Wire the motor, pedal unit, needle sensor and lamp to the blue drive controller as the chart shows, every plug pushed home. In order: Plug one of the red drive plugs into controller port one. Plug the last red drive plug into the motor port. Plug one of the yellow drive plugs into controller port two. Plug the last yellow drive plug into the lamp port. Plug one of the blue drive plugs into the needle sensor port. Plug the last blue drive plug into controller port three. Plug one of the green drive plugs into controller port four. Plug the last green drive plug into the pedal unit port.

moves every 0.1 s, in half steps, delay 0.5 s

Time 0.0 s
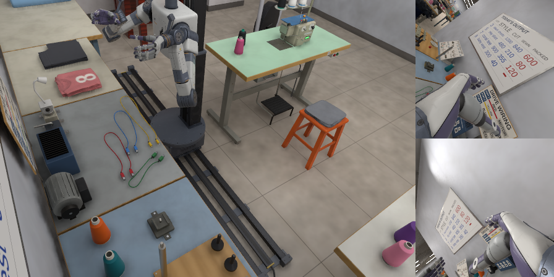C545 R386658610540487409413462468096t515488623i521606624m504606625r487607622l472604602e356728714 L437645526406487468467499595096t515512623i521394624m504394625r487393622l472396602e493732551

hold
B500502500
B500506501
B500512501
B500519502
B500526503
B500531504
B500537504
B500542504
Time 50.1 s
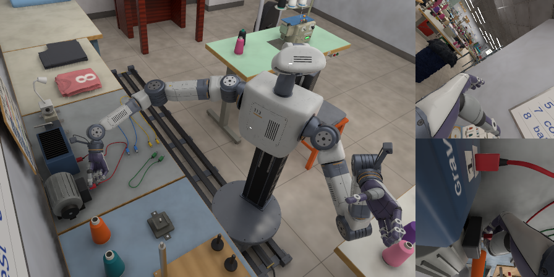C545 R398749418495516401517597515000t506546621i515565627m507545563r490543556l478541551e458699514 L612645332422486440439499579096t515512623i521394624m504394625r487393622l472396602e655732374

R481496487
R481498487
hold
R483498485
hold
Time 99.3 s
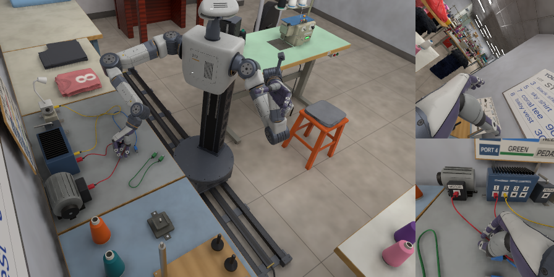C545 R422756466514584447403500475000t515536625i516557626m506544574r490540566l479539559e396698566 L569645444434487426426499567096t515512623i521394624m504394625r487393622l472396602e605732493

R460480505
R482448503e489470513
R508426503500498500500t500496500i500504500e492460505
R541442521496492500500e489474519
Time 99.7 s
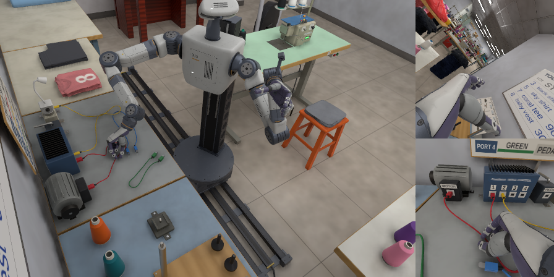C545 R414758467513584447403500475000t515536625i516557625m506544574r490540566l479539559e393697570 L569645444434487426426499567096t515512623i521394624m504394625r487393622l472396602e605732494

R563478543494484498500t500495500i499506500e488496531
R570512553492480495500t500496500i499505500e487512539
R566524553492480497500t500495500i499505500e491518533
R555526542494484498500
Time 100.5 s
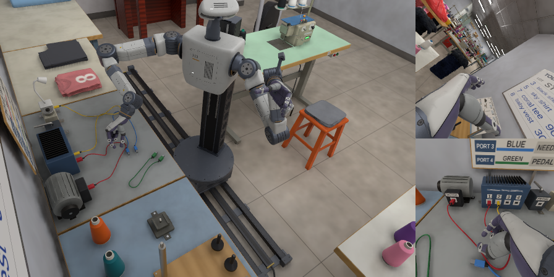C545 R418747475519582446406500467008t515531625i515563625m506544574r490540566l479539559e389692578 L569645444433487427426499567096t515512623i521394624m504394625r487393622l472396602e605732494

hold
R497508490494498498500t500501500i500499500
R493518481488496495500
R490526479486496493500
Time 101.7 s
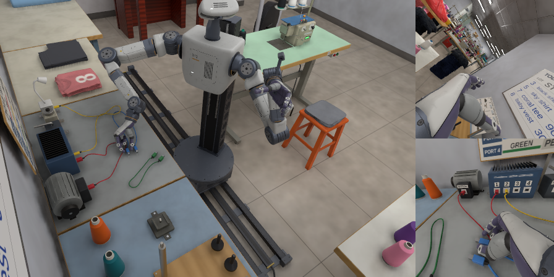C545 R425757477530573439410500456011t515529624i515565625m506544574r490540566l479539559e389701584 L569645444434487426426499567096t515512623i521394624m504394625r487393622l472396602e605732494

Rt499505500i500496500
R500500500
Rt499506500i500495500
Rt499505500i501495500
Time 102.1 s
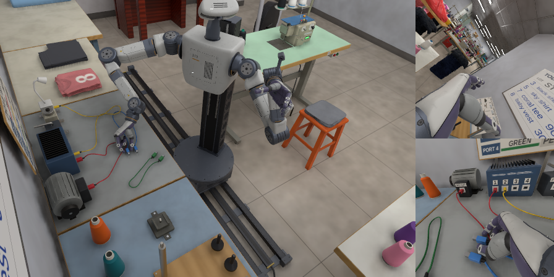C545 R424759479530573439410500456011t516529625i515565625m506544574r490540566l479539559e389701585 L569645444434487426426499567096t515512623i521394624m504394625r487393622l472396602e605732493

Rt499505500i501495500
Rt499502499i500499499
Rt500508497i501493497m500500499r500500499
Rt501514495i502487495m500500497r500500497l501500497
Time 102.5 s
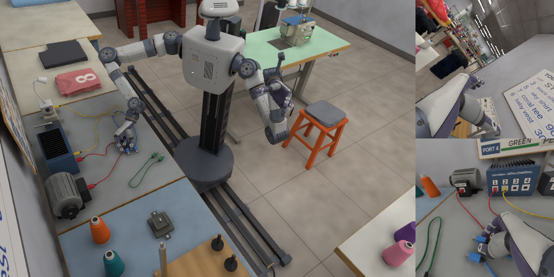C545 R424759479530573439410500456005t516533625i515561625m506544574r490540566l479539559e389701585 L569645444434487426426499567096t515512623i521394624m504394625r487393622l472396602e605732493

R500494500t500510497i501491498
R500482500t500507498i501493498m500500497r500500497
R500464500m500500497r500500497l500500498
R500450500m500500497l500500498
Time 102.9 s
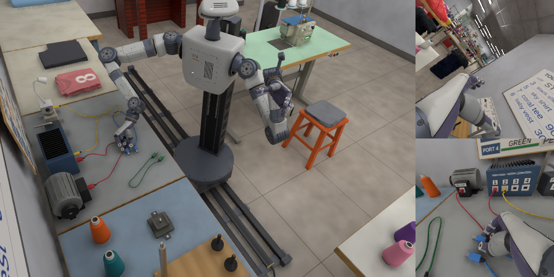C545 R424759479530573439410500456002t516535625i516559625m506544574r490540566l479539559e389701585 L569645444434487426426499567096t515512623i521394624m504394625r487393622l472396602e605732493

R498442500m500500497r500500497l500500498
R500442500m500500497r500500497l501501498e494464502
R500456500e496472500
R500478500m500500497r500501498l500501498
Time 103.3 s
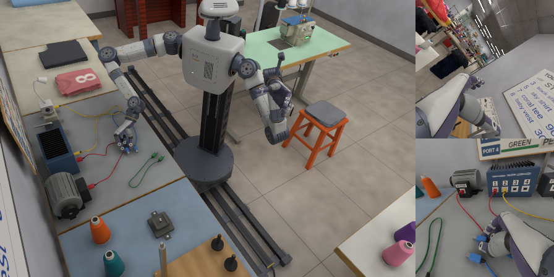C545 R424756479530573439410500456001t515535624i516559625m506544571r490540562l479539556e388700585 L569645444434487426426499567096t515512623i521394624m504394625r487393622l472396602e605732493

hold
hold
R483496511502504494500m500501499r499501499l500501499
R466494526503510488500
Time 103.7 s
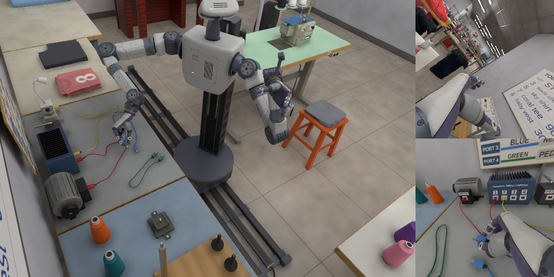C545 R424744479530573439410500456001t515535624i516559625m507544567r491540559l479540553e387694587 L569645444434487426426499567096t515512623i521394624m504394625r487393622l472396602e605732493

R445490540505514482500
R432492551506518478500
R417488558508520475500e490476583
R413488564508522471500e493470588
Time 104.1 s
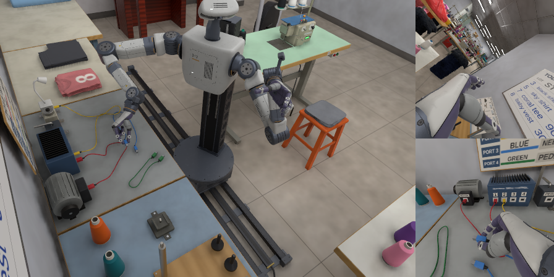C545 R424744479530573439410501456002t515535624i516559625m507544565r491541558l479540552e387693587 L569645444434487426426499567096t515512623i521394624m504394625r487393622l472396602e605732493

R411486566508524471500t501508497i501492497m500500499r500501500e498470586
R417488564508524471500t501507498i501493498
R424490556504524470500
R432496549500524468500
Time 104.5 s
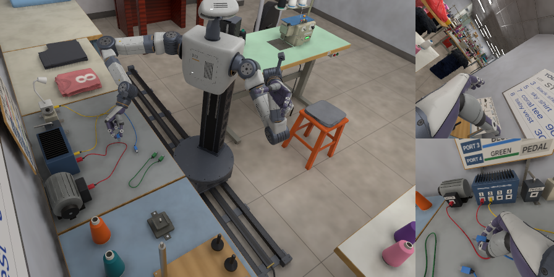C545 R413742487533571438407514467002t515535624i516559625m507545564r490542557l478541552e385691597 L569645444433487427426499567096t515512623i521394624m504394625r487393622l472396602e605732493

R443500544498526470500
R449500540496526470500
R455502537494526469500
R457504533492524471500
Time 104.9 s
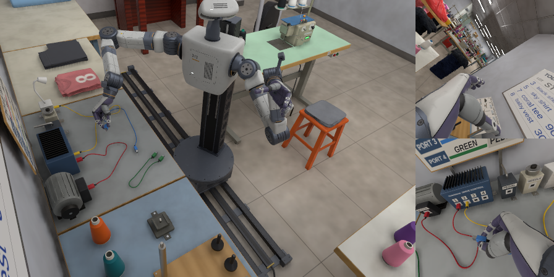C545 R394739501537566435408537485002t516535624i516559625m507545563r490542557l478541552e385686617 L569645444433487427426499567096t515512623i521394624m504394625r487393622l472396602e605731493

R462506531492524471500
R464506529490526471500
R468506528490526471500
R468506526490524473500
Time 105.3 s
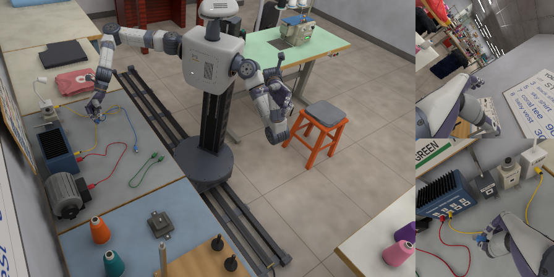C545 R383739509538556426417556499002t516535624i516559625m507545563r490542557l478541552e387686627 L569645444433487427426499567096t515512623i521394624m504394625r487393622l472396602e605731493

R468506526490524471500
R470508526490524471500
R470506526490526471500
R470506526490526473500
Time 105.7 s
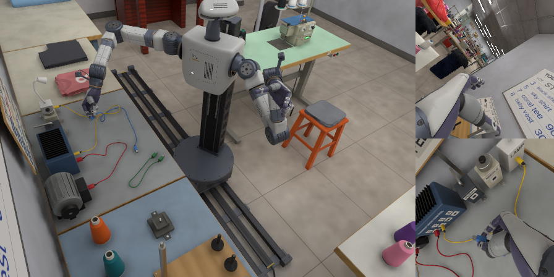C545 R377739514535545418429570508002t516535624i516559625m507545563r490542557l478541552e388685632 L569645444433487427426499567096t515512623i521394624m504394625r487393622l472396602e605732493

R470506526490526473500
R470506526490526471500
R470506526490526471500
R470506526490526471500
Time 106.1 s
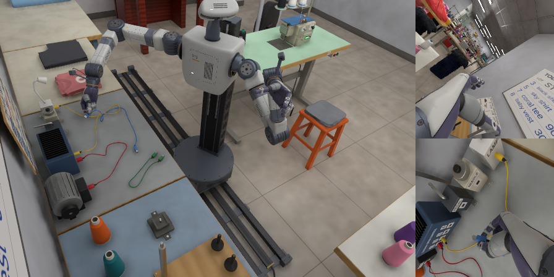C545 R370740519528532410446583513002t516535624i516559625m507545563r490542557l478541552e390685637 L569645444433487427426499567096t515512623i521394624m504394625r487393622l472396602e605732493

R472506524490524471500
R472506524490524473500
R470506524490524473500
R466508524488526471500
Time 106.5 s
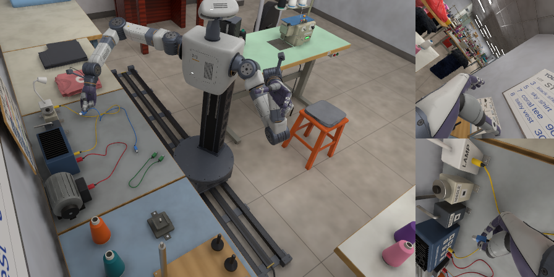C545 R364741524516521404466593515002t516535624i516559625m507545563r490542557l478541552e392685641 L569645444433487427426499567096t515512623i521394624m504394625r487393622l472396602e605732493

R461512517488526471500
R455518509490524475500
R452526492493516481500
R447532482497508490500
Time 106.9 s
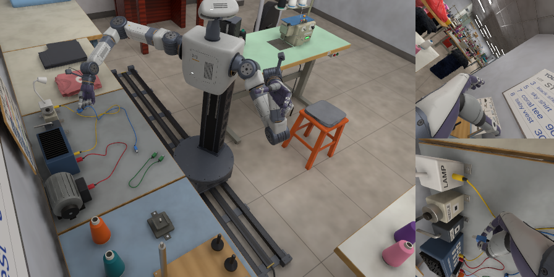C545 R356742530500512401490599512002t516535624i516559625m507545563r490542557l478541552e393684644 L569645444433487427426499567096t515512623i521394624m504394625r487393622l472396602e605731493

R454530476e480510452
R465524479500502500500t500507498e483506459
R483512487t500508498
R494506498
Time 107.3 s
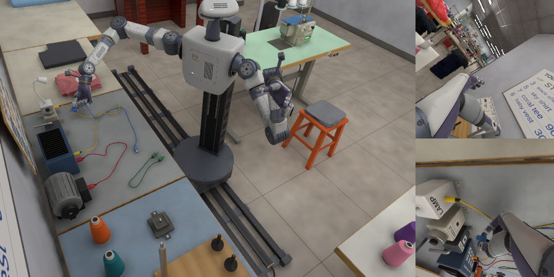C545 R347745531486506401508600505002t516535624i516559625m507545563r490542557l478541552e392685642 L569645444434487427426499567096t515512623i521394624m504394625r487393622l472396602e605731493

hold
hold
R500500500
R494500498
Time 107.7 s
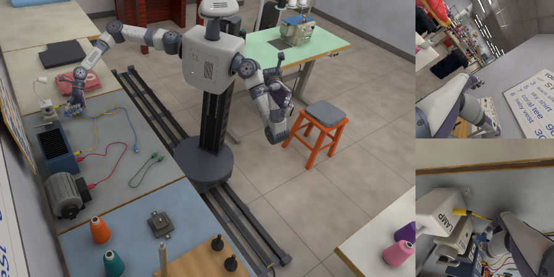C545 R340750527485505401510599504002t516535624i516559625m507545563r490542557l478541552e389687634 L569645444434487426426499567096t515512623i521394624m504394625r487393622l472396602e605732494

R486502495498498500500
R483504493
R486502493498498502500
R490500493
R492500497
